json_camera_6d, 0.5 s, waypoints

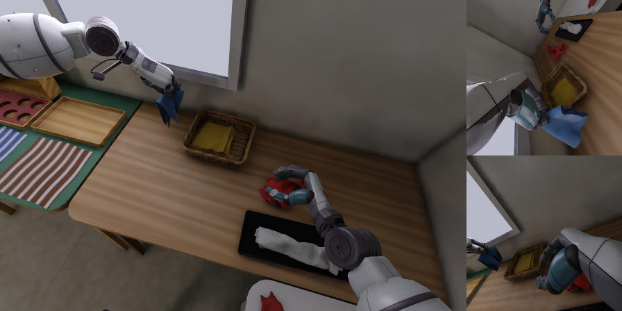R 124 80 662, -78 -7 62, 49 -69 53, 37, tips 21 29 153, 30 87 154, 6 86 154. L -232 -222 811, 4 21 98, -96 -25 10, 0, tips 20 -44 154, 30 -62 154, 6 -60 154. Base. Camera 777, 7 -58 -81
{"right": {"position": [0.124, 0.080, 0.662], "rotation": [-0.390, -0.718, -0.576, 0.489, -0.692, 0.531], "gripper": 0.037, "thumb": [0.021, 0.029, 0.153], "index": [0.030, 0.087, 0.154], "middle": [0.006, 0.086, 0.154]}, "left": {"position": [-0.232, -0.222, 0.811], "rotation": [-0.270, 0.944, -0.192, -0.962, -0.255, 0.099], "gripper": 0.000, "thumb": [0.020, -0.044, 0.154], "index": [0.030, -0.062, 0.154], "middle": [0.006, -0.060, 0.154]}, "base": [0.000, 0.000, 0.000]}

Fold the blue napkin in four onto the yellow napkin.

{"right": {"position": [0.124, 0.080, 0.663], "rotation": [-0.390, -0.718, -0.576, 0.489, -0.692, 0.532], "gripper": 0.037, "thumb": [0.022, 0.029, 0.153], "index": [0.030, 0.087, 0.154], "middle": [0.006, 0.087, 0.154]}, "left": {"position": [-0.231, -0.222, 0.811], "rotation": [-0.270, 0.943, -0.193, -0.962, -0.255, 0.097], "gripper": 0.000, "thumb": [0.023, -0.063, 0.148], "index": [0.029, -0.052, 0.151], "middle": [0.006, -0.057, 0.152]}, "base": [0.000, 0.000, 0.000]}
